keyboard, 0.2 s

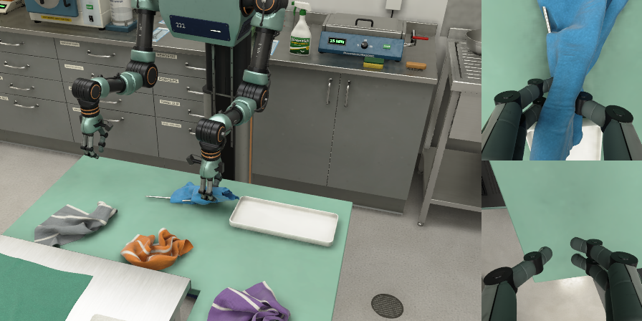R -489 947 1497, 0 100 0, -40 0 -92, 22, tips 0 -21 145, 12 19 146, -12 19 147. L -82 985 1301, -1 100 0, 43 0 90, 2, tips 0 10 142, 12 -12 146, -12 -7 145. Base. Camera 1884, 1 55 84, 100 -1 0

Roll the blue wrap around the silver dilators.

R> x1 L> f5 x2 middle 0 1 0
